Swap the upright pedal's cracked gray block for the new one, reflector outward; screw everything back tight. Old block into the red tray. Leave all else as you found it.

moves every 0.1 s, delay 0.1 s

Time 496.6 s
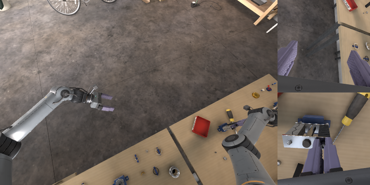C566 R681708281500600500569500572009e606630244 L457679308580559500528462412094e379608242

R500500500500447500500
R500500500500447500500
R500500500500447500500
R500500500500447500500
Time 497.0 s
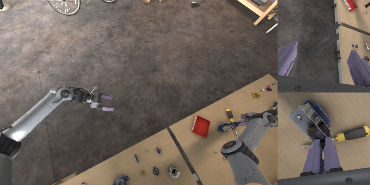C566 R681708281500600500494500600009e605634237 L457679308580559500528462412094e379608242

R500500500500448500500
R500500500500448500500
R500500500500447500500
R500500500500447500500
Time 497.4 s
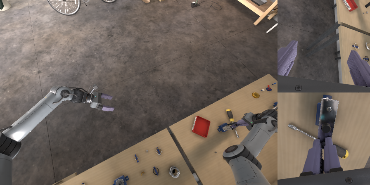C566 R681708281500600500423500564009e606635233 L457679308580559500528462412094e379608242

R500500500500447500500
R500500500500447500500
R500500500500448500500
R500500500500448500500
